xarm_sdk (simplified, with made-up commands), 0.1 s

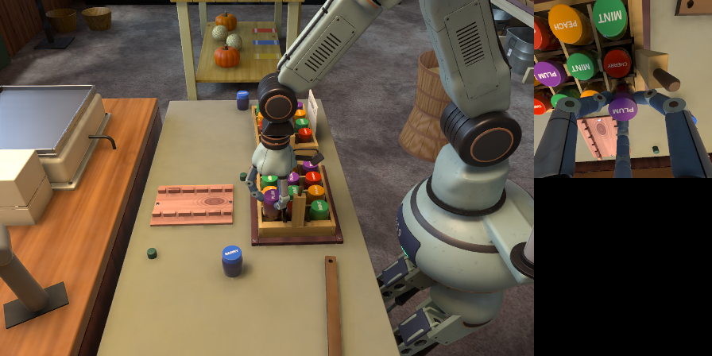R 388 -2 97, 1 -1 -100, 61 79 0, 34, tips 0 -25 146, 22 13 146, -22 13 146. Base. Camera 436 700 715, -4 -78 -63, -100 4 1
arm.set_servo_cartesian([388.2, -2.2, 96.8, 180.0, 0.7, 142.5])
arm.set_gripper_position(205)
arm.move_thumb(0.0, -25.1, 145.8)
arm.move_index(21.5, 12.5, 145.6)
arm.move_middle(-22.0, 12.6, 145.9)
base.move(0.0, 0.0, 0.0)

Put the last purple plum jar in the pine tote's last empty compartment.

arm.set_servo_cartesian([388.2, -2.2, 88.8, 180.0, 0.7, 142.5])
arm.set_gripper_position(115)
arm.move_thumb(0.0, -7.1, 137.4)
arm.move_index(-0.4, 0.0, 133.3)
arm.move_middle(0.5, -0.9, 133.2)
base.move(0.1, -0.1, 0.0)
